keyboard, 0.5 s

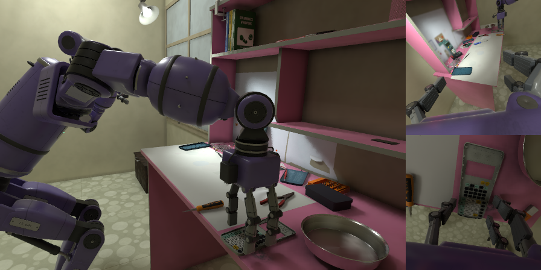R 95 297 457, -1 100 -2, 47 -1 -88, 81. L -324 80 1278, 73 36 -58, -63 5 -77, 128. Camera 328, 0 21 98, 100 -2 0

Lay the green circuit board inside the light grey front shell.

R> r30
